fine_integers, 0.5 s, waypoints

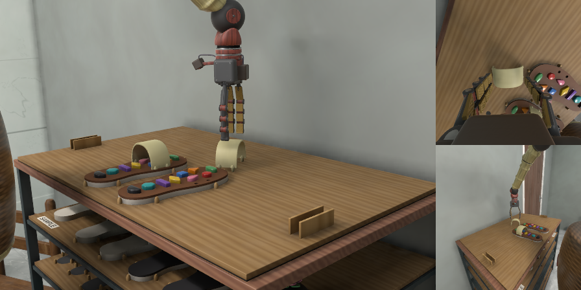R 640 -325 107, -1 0 -100, -90 -43 0, 80. Base. Camera -279 -1153 369, 71 67 -24, 68 -73 -3
63971,-32518,10735,26534,-16762,-66,7989,0,0,0

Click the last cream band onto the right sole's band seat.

63977,-32513,10380,26651,-16619,36,11023,8,6,2
